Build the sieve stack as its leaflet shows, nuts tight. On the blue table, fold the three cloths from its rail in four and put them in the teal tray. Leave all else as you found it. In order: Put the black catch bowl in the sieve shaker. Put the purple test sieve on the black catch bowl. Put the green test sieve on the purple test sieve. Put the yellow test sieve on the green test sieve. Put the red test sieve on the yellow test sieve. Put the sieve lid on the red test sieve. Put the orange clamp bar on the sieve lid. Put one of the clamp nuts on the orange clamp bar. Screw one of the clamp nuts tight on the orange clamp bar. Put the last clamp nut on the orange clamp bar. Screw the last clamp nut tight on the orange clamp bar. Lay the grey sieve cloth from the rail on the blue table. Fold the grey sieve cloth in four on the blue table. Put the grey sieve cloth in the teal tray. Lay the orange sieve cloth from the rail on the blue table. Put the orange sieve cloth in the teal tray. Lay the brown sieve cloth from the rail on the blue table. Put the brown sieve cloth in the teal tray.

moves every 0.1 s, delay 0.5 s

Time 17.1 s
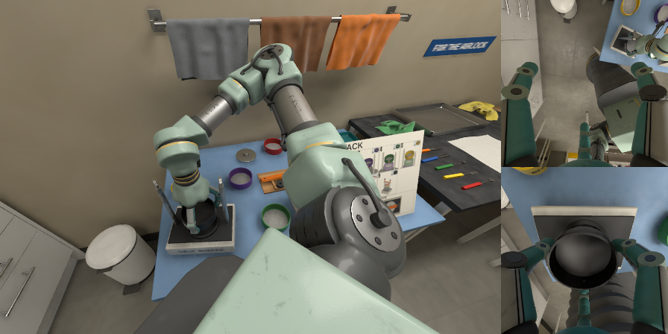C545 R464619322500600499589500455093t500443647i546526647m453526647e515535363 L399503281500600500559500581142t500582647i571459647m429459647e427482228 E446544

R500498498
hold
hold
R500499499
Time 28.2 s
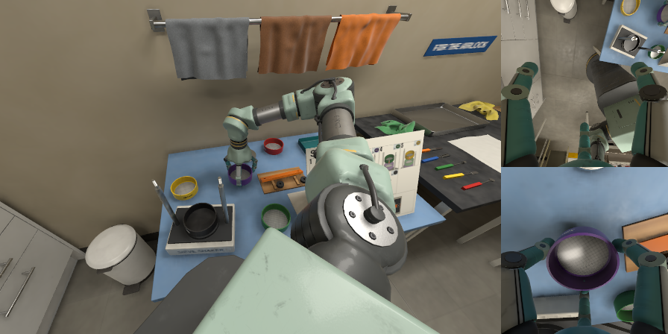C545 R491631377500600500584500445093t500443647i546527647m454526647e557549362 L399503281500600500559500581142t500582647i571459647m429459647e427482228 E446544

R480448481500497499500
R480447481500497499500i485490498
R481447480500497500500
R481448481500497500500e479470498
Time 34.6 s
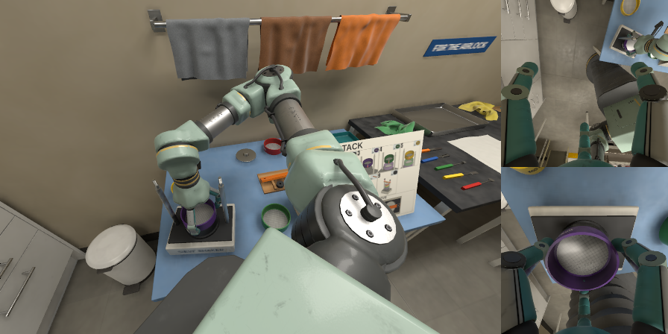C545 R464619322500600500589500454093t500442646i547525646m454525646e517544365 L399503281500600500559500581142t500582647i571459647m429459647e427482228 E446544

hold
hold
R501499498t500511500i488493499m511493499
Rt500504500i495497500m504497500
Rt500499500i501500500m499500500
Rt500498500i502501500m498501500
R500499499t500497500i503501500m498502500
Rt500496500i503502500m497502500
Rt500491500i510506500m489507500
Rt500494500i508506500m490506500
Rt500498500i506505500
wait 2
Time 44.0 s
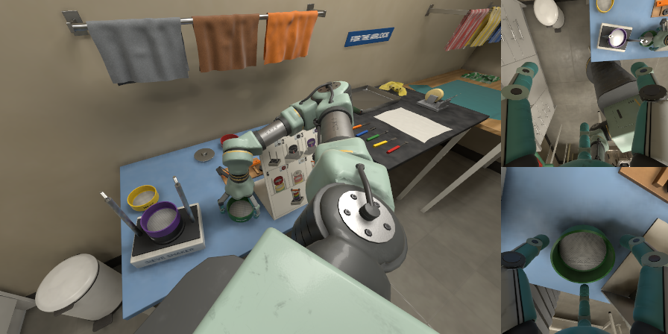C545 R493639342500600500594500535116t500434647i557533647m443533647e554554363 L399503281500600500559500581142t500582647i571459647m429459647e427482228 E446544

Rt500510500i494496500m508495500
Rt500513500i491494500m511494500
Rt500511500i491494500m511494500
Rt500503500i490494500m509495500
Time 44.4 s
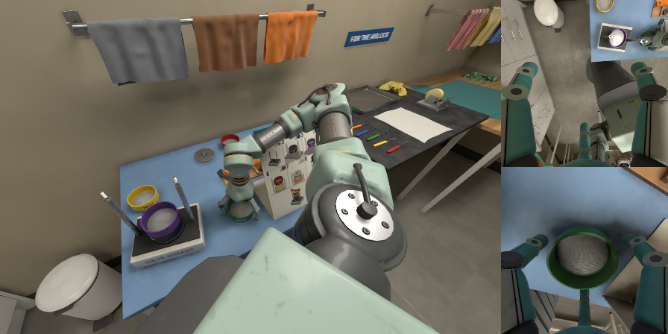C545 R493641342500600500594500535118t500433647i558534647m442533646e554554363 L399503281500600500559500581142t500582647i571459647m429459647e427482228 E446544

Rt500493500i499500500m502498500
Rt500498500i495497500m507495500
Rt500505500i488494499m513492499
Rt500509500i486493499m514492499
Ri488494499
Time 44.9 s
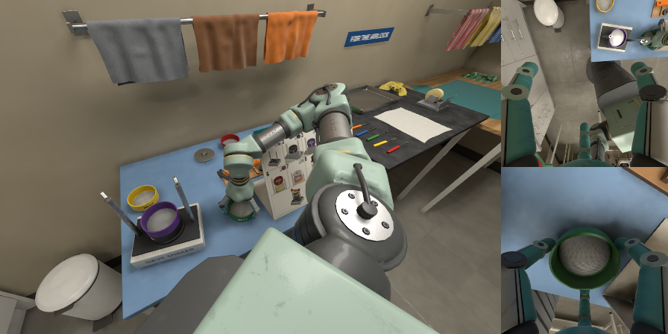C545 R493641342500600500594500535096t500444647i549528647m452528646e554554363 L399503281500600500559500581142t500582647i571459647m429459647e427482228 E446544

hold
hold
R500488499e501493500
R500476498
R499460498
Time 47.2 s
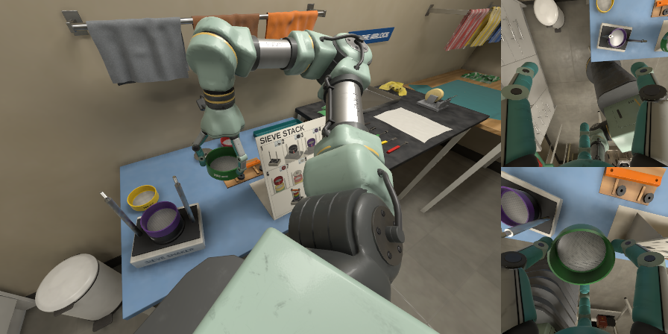C545 R484574337500600500599500513093t500440647i545526647m455526646e548525359 L399503281500600500559500581142t500582647i571459647m429459647e427482228 E446544

R448499477500510501500t500510500i493494500
R448499477500510501500
R449500477500511501500
R452509479500510501500
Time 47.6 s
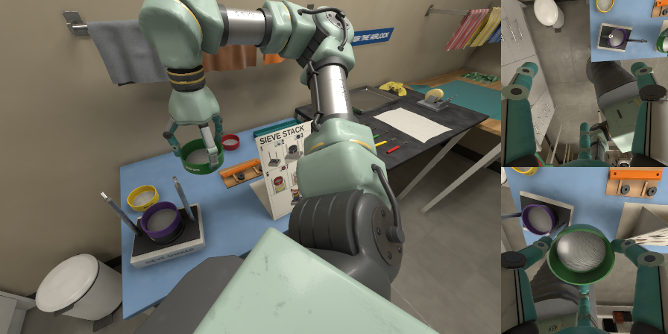C545 R469568331500600500600500499093t500439647i545526647m455525646e530517358 L399503281500600500559500581142t500582647i571459647m429459647e427482228 E446544

R458521481500509501500
R472536487
R486547493
R497553498i492493499m510490499
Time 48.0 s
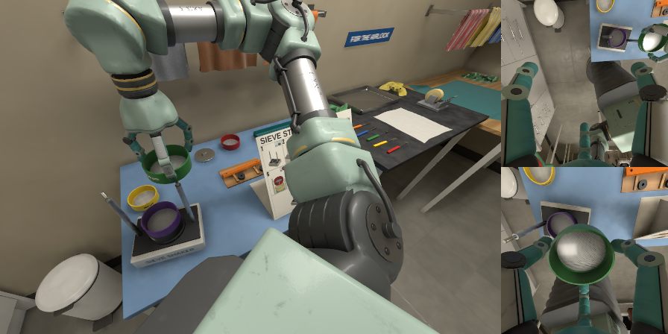C545 R451568323500600500599500487094t500439647i545525647m455525646e511514355 L399503281500600500559500581142t500582647i571459647m429459647e427482228 E446544

R501554499
R501550499
R501545498
R500535499
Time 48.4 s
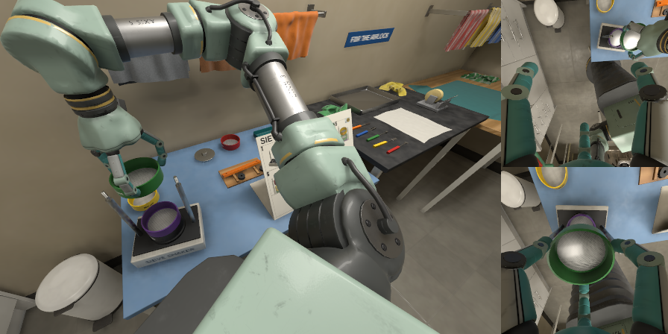C545 R438576318500600500597500477094t500439647i545525647m455525646e498519353 L399503281500600500559500581142t500582647i571459647m429459647e428482228 E446544

R500525498t500511500i493494499
R500513499
R501505498
hold
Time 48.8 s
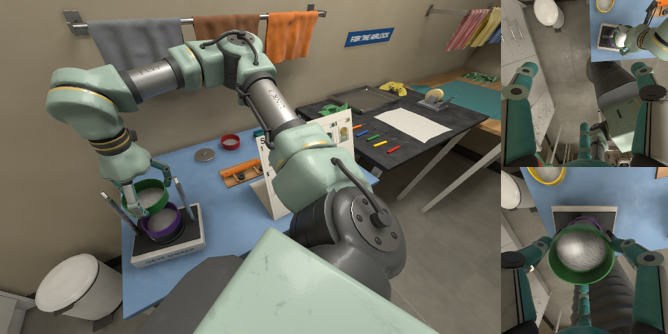C545 R437595318500600500597500477093t500439647i545525647m455525646e495530356 L399503281500600500559500581142t500582647i571459647m429459647e427482228 E446544

hold
hold
R502500499501500498500
R503502499502500496500i494494500m509490499
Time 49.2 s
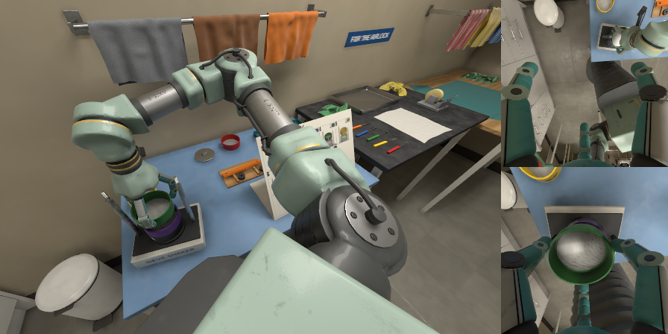C545 R437604318500600500597500478093t500439647i545525647m455525646e495535357 L399503281500600500559500581142t500582647i571459647m429459647e427482228 E446544

R503504498
R502504498
hold
hold
hold
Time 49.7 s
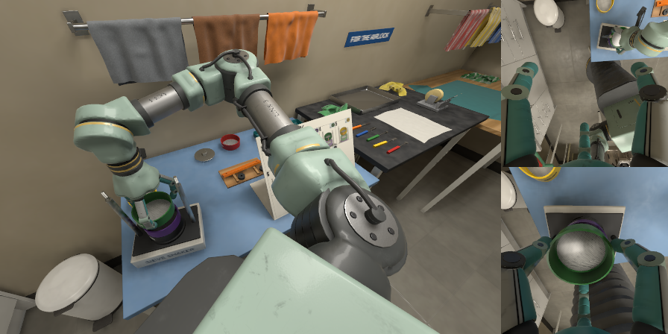C545 R438604318501600500597499478094t500439647i545525647m455525646e494535357 L399503281500600500559500581142t500582647i571459647m429459647e427482228 E446544

R500499498
R500501498
R500503498
R501504499
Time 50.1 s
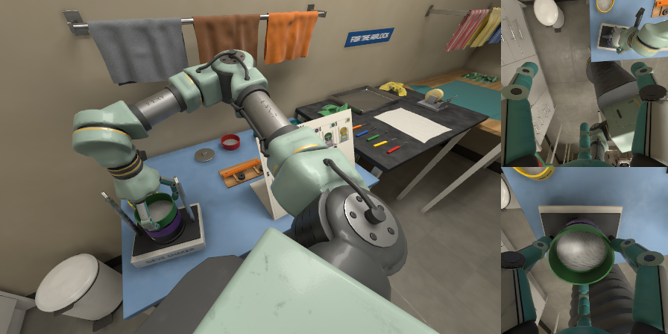C545 R438606318503600502597497478094t500439647i546525647m455524646e493535356 L399503281500600500559500581142t500582647i571459647m429459647e427482228 E446544

R501504499
R501504499
R500504499i495494500m509489499
R500504498
R500504498
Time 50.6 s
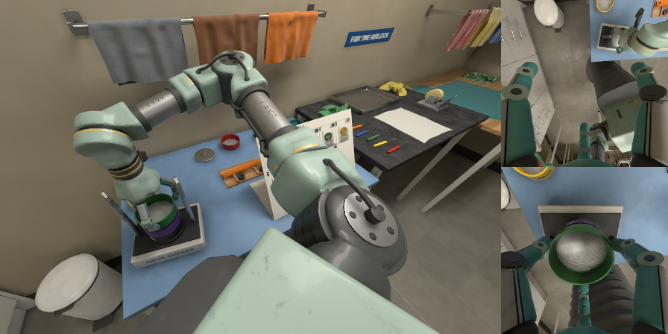C545 R438607318503600502597497477094t500439647i546525647m455524646e493536356 L399503281500600500559500581142t500582647i571459647m429459647e427482228 E446544

R500498499
R501498499
hold
hold
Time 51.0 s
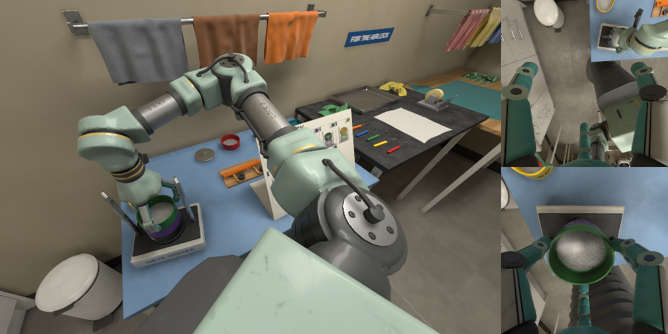C545 R438609318503600502597497478094t500439647i546525647m455524646e493537357 L399503281500600500559500581142t500582647i571459647m429459647e427482228 E446544

hold
hold
hold
hold
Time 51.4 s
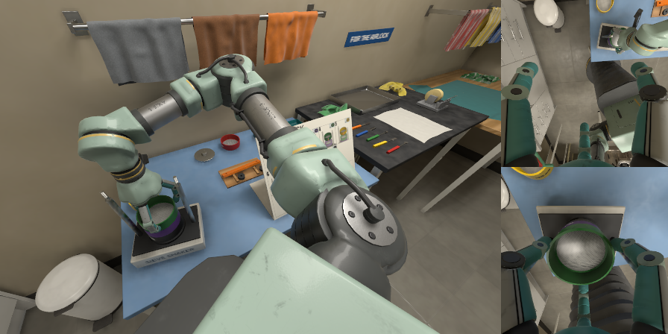C545 R438609318503600502597498478094t500439646i546524647m455524646e493537357 L399503281500600500559500581142t500582647i571459647m429459647e427482228 E446544

R500500498
R500501498
R500502498
hold
hold
R501501499
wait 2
R500499499500500500500
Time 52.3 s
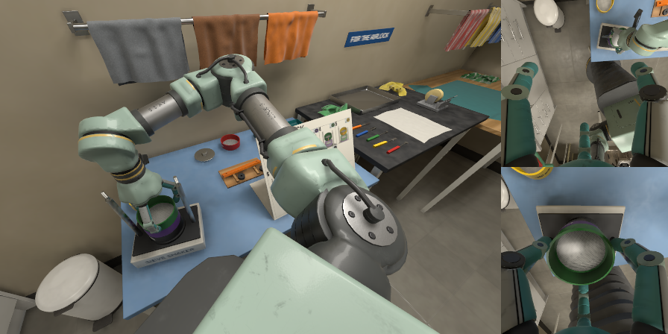C545 R438609318503600502597498477094t500439646i546524647m455524646e493537357 L399503281500600500559500581142t500582647i571459647m429459647e427482228 E446544

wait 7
Rt499510501i496495500m508492499
Rt500504501i498498500m503496500
Rt500499500i501500500m499500500
Rt500498500i502501500m498501500
Rt500497500i503502500m497501500
Rt500496500i504502500m497502500
Rt500492500i509506500m489507500
R501498498t500496500i509507500m490507500
Rt500499500m493506500
Rt500502500i503503499
Rt500502500
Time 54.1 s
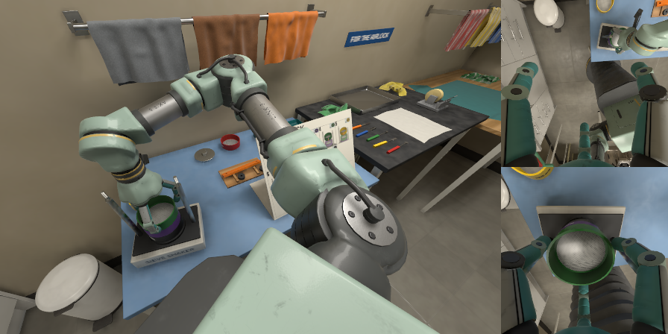C545 R438609318503600501597498477100t500436647i549526647m452525647e493537357 L399503281500600500559500581142t500582647i571459647m429459647e427482228 E446544

hold
hold
hold
R500489499m499501500
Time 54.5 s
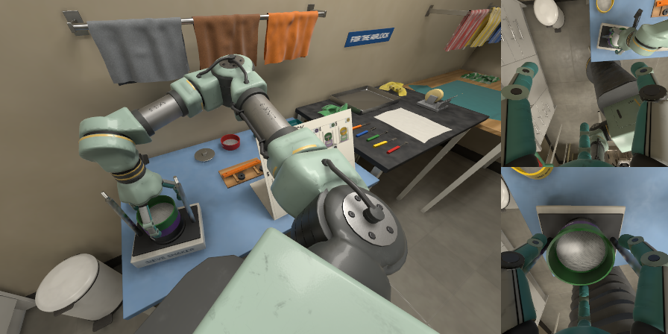C545 R438609318503600501597498478118t500432647i558533647m442533647e493537357 L399503281500600500559500581142t500582647i571459647m429459647e427482228 E446544

R500479499t500499500i501501500
R499462499m499501500
R499452498t500498500m498501500
R498444498500500501500i501501500
R498442499t500498500i502501500m498501500
R495443503499500501500
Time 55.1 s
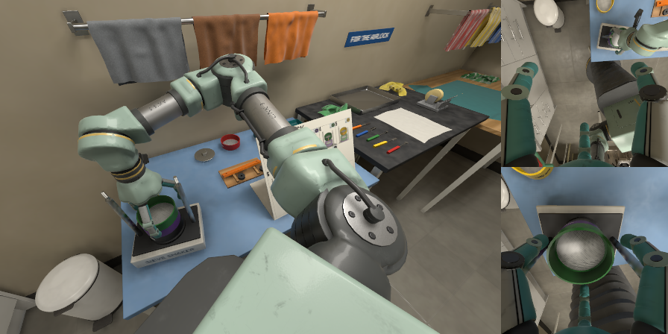C545 R438606318503600501597498477119t500433647i559533647m442534647e493535356 L399503281500600500559500581142t500582647i571459647m429459647e427482228 E446544

R491447509499500501500i501501500
R482461521
R474476532t500499500i501501500m499501500
R468489540
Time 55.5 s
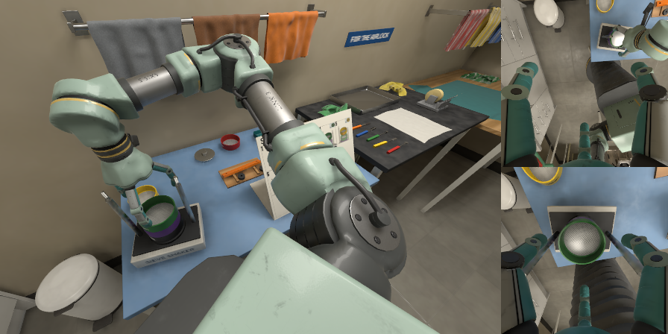C545 R437589318502600501597499477123t500430647i560534647m440535647e496525355 L399503281500600500559500581142t500582647i571459647m429459647e427482228 E446544

R465496543t500499500
R465502543
R466509540
R470522533
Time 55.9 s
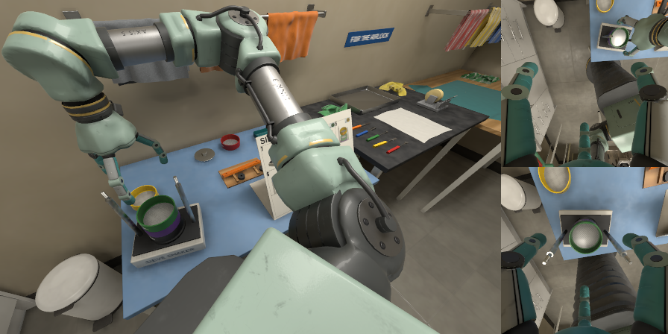C545 R432574324501600500597499477125t500429647i561535647m439535647e496517352 L399503281500600500559500581142t500582647i571459647m429459647e427482228 E446544

R474535524
R478546516
R481550511
R482552509
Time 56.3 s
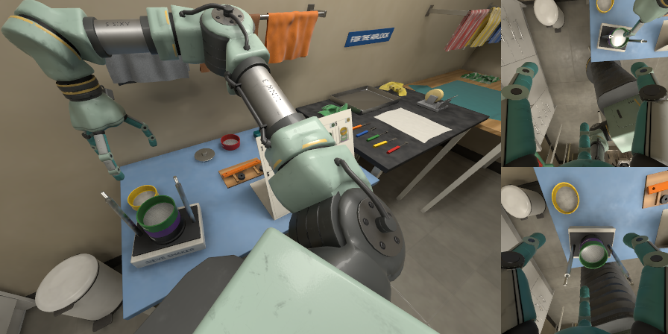C545 R420575339501600500597499477127t500428647i562536647m438536647e489518348 L399503281500600500559500581142t500582647i571459647m429459647e427482228 E446544

R483552509
R483552509
R483552508t500501500
R485552507
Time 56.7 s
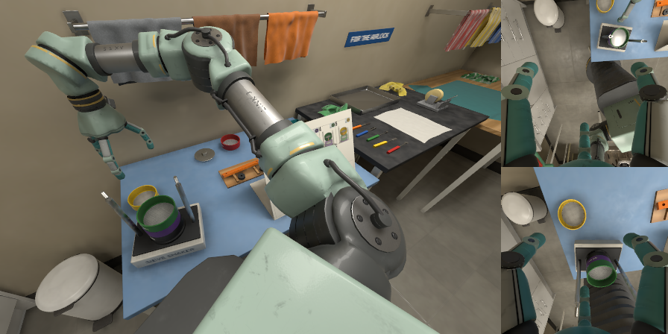C545 R411589347501600500597499478127t500428647i562536647m438536647e481528348 L399503281500600500559500581142t500582647i571459647m429459647e428482228 E446544

R487553506t500502500i498499500m502499500
R491554504t500504501i495497501m504497501
R495554503t500503500i498499500m502499500
R498551501t500502500i497498500m502498500
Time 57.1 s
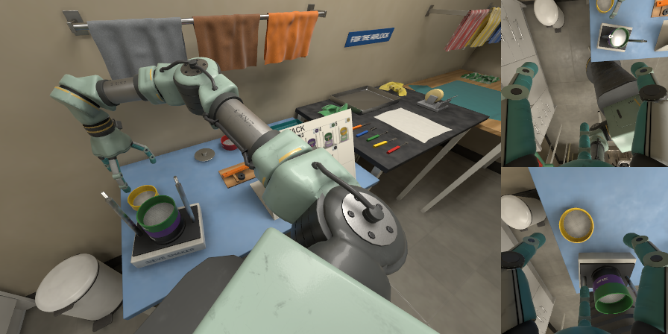C545 R405607351501600500597499477127t500428647i562536647m438536647e475540346 L399503281500600500559500581142t500582647i571459647m429459647e428482228 E446544

R500545501t500505501i493496501m507496501
R500535499t500499500i499499500m501500500
R500525499t500504500i494496500m506497500
R501513499t500498499i503502499m497502499
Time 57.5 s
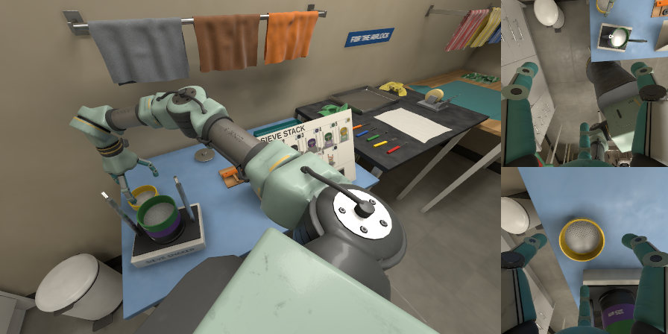C545 R401627353501600500597499477120t500432647i559534647m441534647e469553343 L399503281500600500559500581142t500582647i571459647m429459647e428482228 E446544

Rt500499499
Rm496502499
hold
hold
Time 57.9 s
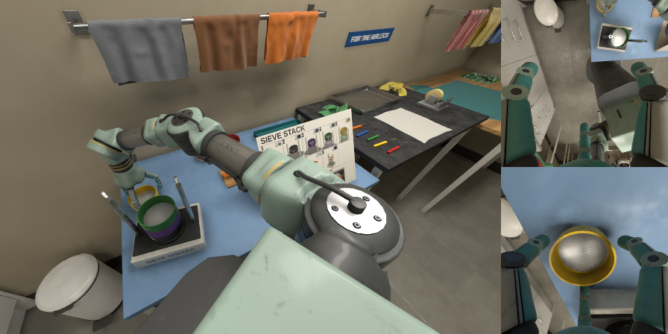C545 R401641353501600500597499477112t500434647i555531647m445532648e467562341 L400503281500600500559500581142t500582647i571459647m429459647e428482228 E446544

hold
Ri501500500
hold
hold
hold
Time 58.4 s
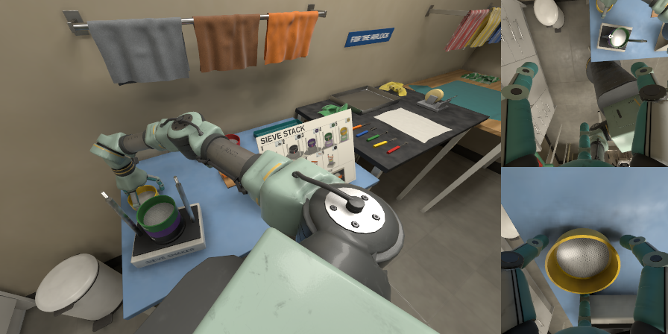C545 R401642353501600500597499477118t500433646i558533647m442534647e467563341 L399503281500600500559500581142t500582647i571459647m429459647e428482228 E446544

Rt500505500i496498500m504498500
Rt500512500i490494500m510494500
Ri490494500m511494500
Rt500508500i490494500m510494500
R502498498t500504500i496498500m504497500
Rt500495500i496498500m504498500
Rt500501501i489494500m511493500
Rt500509500i482490498m519490498
Rt500512500i480490498m520489498
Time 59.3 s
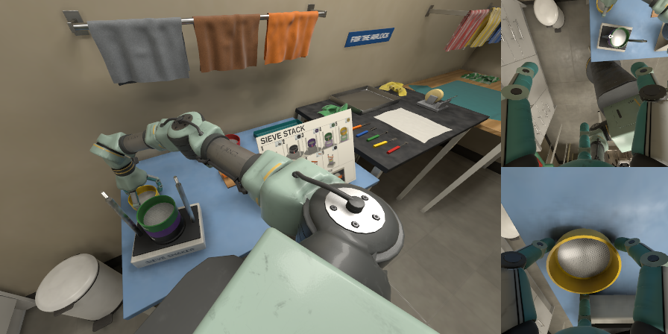C545 R401642353501600500597499477096t500444646i549528647m452528646e467563341 L399503281500600500559500581142t500582647i571459647m429459647e428482228 E446544

Rm520491498
hold
hold
R501487499
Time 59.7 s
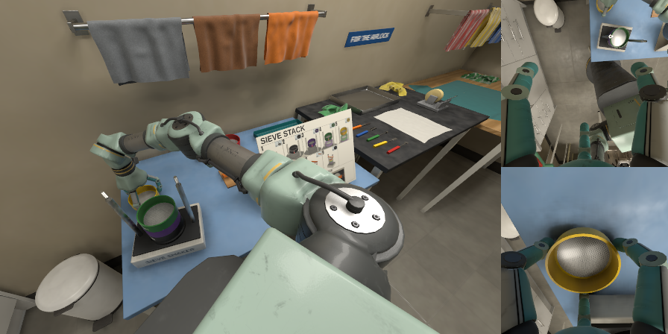C545 R401642353501600500597499477094t500443647i547525647m453526647e468563341 L399503281500600500559500581142t500582647i571459647m429459647e428482228 E446544

R501475499
R501459499500501501500
R503449498
R507442497
R511441495
R516443494
R519444494
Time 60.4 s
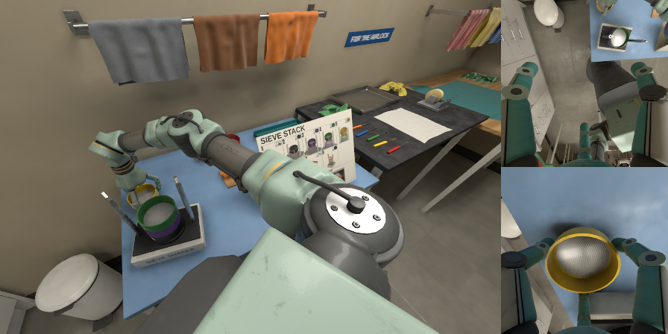C545 R401638353501600500597499477094t500443647i547525647m453525647e469559342 L400503281500600500559500581142t500582647i571459647m429459647e428482228 E446544

R521444494
R522444494
R522445493
R522445493
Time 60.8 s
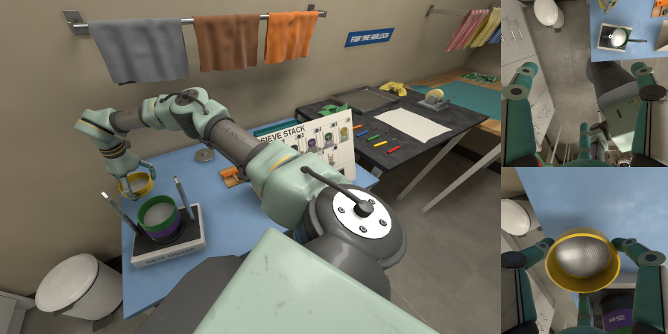C545 R403619353500600500597500477094t500443647i547525647m453525647e474546346 L400503281500600500559500581142t500582647i571459647m429459647e428482228 E446544

R521445493
R522445491
R524451484
R527459475
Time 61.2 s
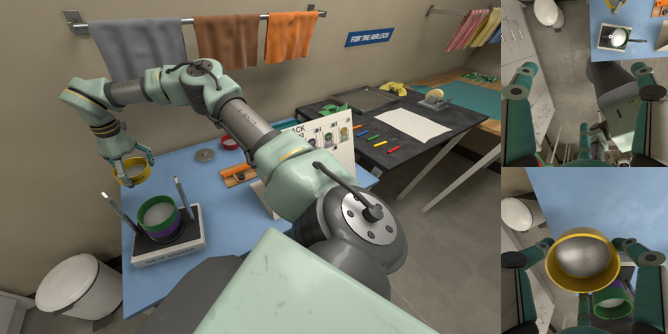C545 R410600351500600501597500477094t500443647i547525647m453525647e482533349 L399503281500600500559500581142t500582647i571459647m429459647e428482228 E446544

R529473463i480492498m520492498
R529485455
R529494449
R528499449
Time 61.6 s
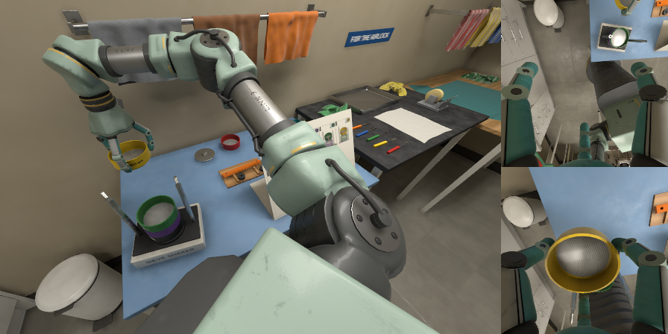C545 R417581349500600500597500477094t500443647i547525647m453525647e489521350 L399503281500600500559500581142t500582647i571459647m429459647e428482228 E446544

R527507450
R525516455
R518531468
R510543482
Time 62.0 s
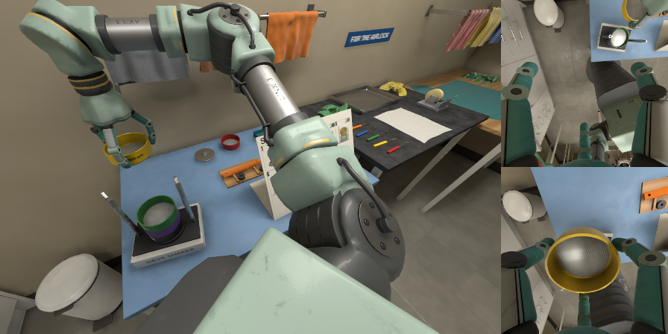C545 R427573337500600501597501477093t500443647i547525647m453526647e496516351 L399503281500600500559500581142t500582647i571459647m429459647e427482228 E446544

R504549493
R501546497
R501536498
R501525498
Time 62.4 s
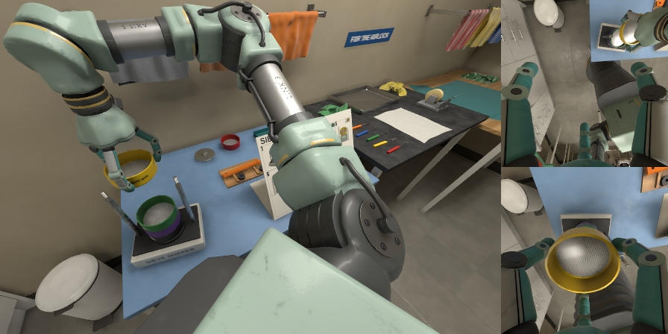C545 R436576321500600501597501477093t500443647i547525647m453526647e498518353 L399503281500600500559500581142t500582647i571459647m429459647e427482228 E446544

R501513498
hold
hold
hold
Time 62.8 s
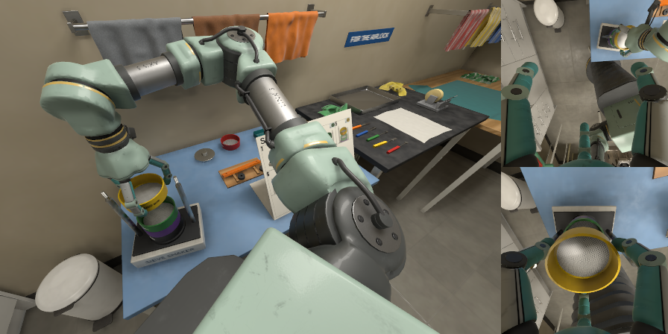C545 R437593318500600500597500476093t500443647i547525647m453526647e496528355 L399503281500600500559500581142t500582647i571459647m429459647e427482228 E446544

hold
hold
hold
R500499498
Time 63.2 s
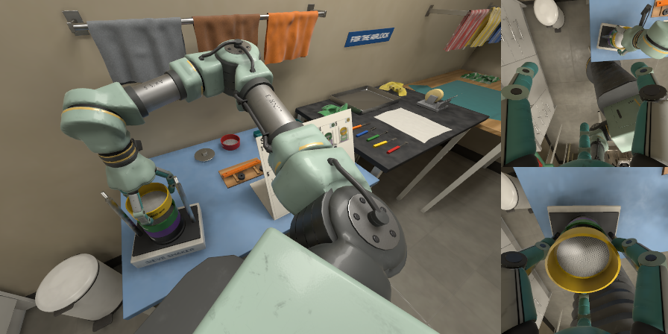C545 R437598318500600500597500477093t500443647i547525647m453526647e495531356 L399503281500600500559500581142t500582647i571459647m429459647e427482228 E446544

hold
Ri479493498
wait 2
R500502499
R500505499
R500509500
R500508500
R500506500t500510500m521492498
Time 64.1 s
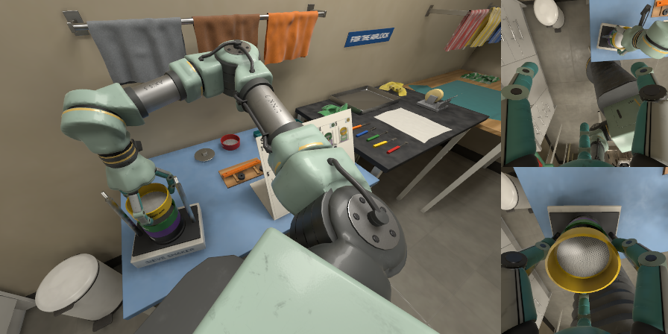C545 R437598318500600500597500477093t500443647i547526647m453526647e495531356 L399503281500600500559500581142t500582647i571459647m429459647e427482228 E446544

hold
hold
hold
hold
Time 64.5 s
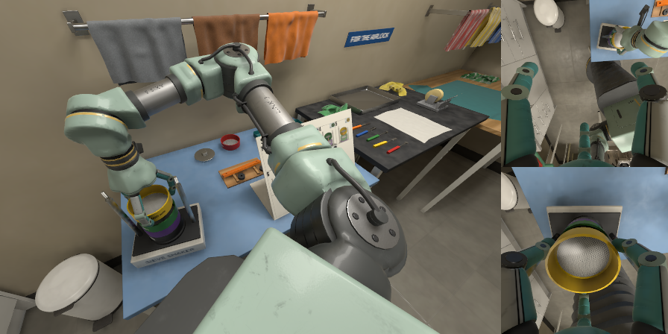C545 R437601318500600500597500477093t500443647i547526647m453526647e495532356 L399503281500600500559500581142t500582647i571459647m429459647e427482228 E446544

R501500498
R501502498
R501504498
R500504499
R500504499
R500504499i480492498m522493497
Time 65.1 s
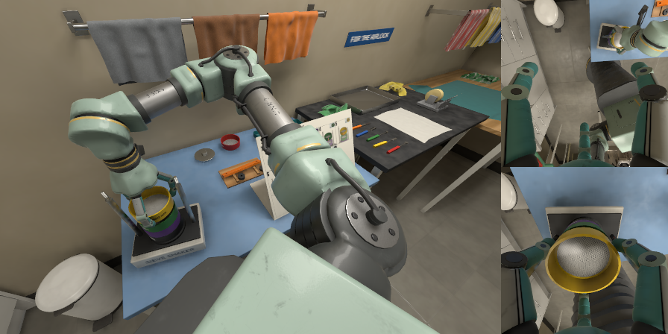C545 R437602318500600500597500477093t500443647i547526647m453526647e495533357 L399503281500600500559500581142t500582647i571459647m429459647e427482228 E446544

R501504498
R501504498
hold
hold
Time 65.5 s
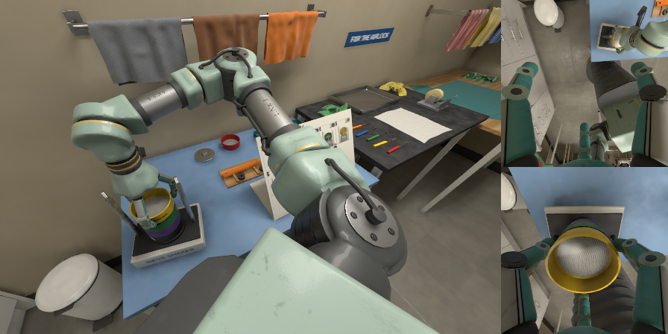C545 R437604318500600500597500477093t500443647i547526647m453526647e494534357 L399503281500600500559500581142t500582647i571459647m429459647e427482228 E446544

R500498499
hold
hold
hold
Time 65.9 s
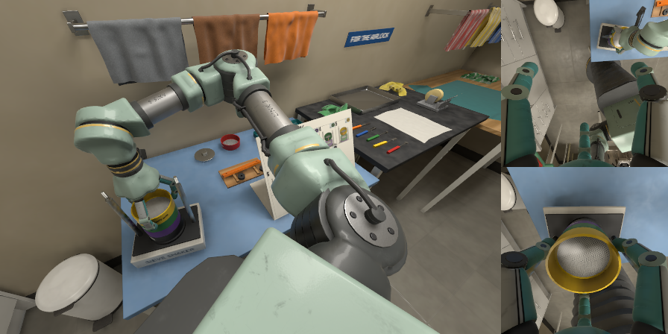C545 R437605318500600500597500476093t500443647i547526647m454527647e494535357 L399503281500600500559500581142t500582647i571459647m429459647e427482228 E446544

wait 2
R501499498
R501500499
hold
R500501499
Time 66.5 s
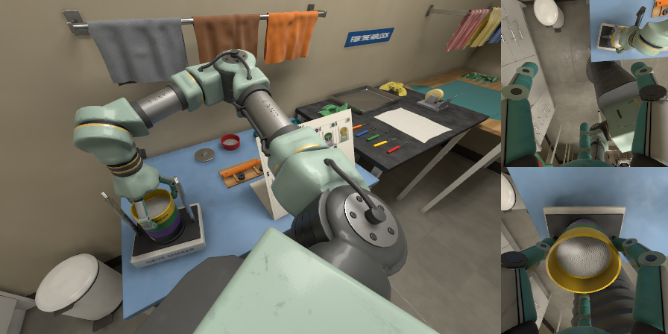C545 R437605318500600500597500477093t500443647i548526647m454527647e494535357 L399503281500600500559500581142t500582647i571459647m429459647e427482228 E446544

Ri478493498m520492498
hold
hold
hold
R500499499
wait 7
Rt500506500i485494499m515494499
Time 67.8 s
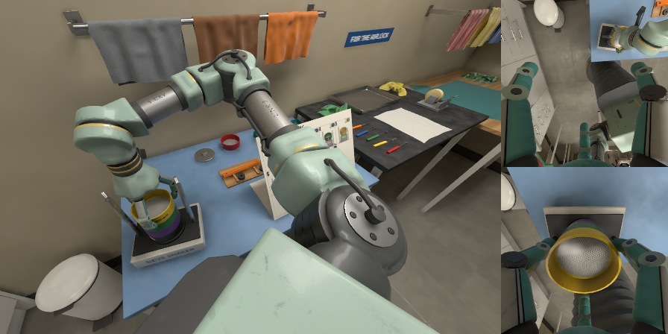C545 R437605318500600500597500477096t500443647i548527647m452527647e494535357 L399503281500600500559500581142t500582647i571459647m429459647e427482228 E446544

Rt500502500i496498500m504498500
Rt500499500i501500500m499500500
Rt500498500i502501500m498501500
Rt500497500i502502500m498502500
Rt500496500i504503500m496503500
Rt500491500i509506500m491506500
hold
Ri505503500m495503500
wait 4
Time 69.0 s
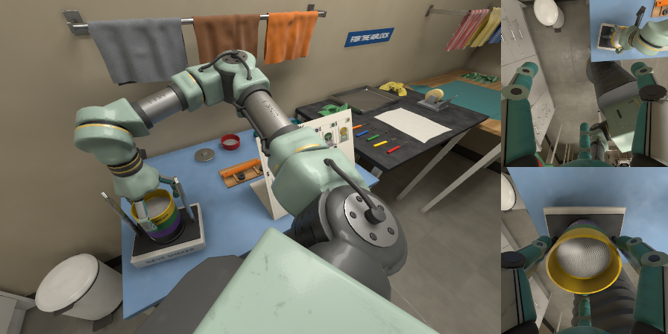C545 R437605318500600500597500477115t500434647i557532647m444533647e494535357 L399503281500600500559500581142t500582647i571459647m429459647e427482228 E446544

hold
R501493498i501501500m499500500
R501485498t500499500i502501500m498501500
R501475498
R501468498t500498500i502501500m498501500
R500466498
R500468498500499500500
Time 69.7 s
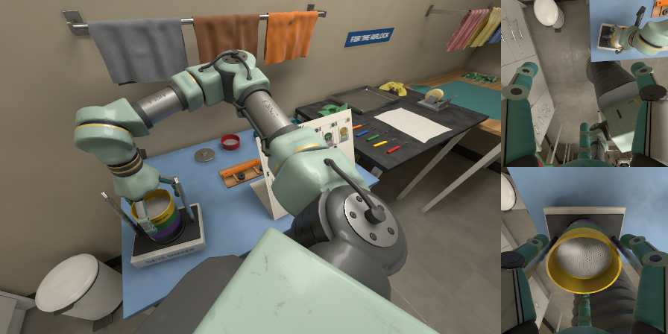C545 R437605318500600500597500477118t500433647i558533647m442534647e494535357 L399503281500600500559500581142t500582647i571459647m429459647e427482228 E446544

R500475498
R501481499
R501489499
hold
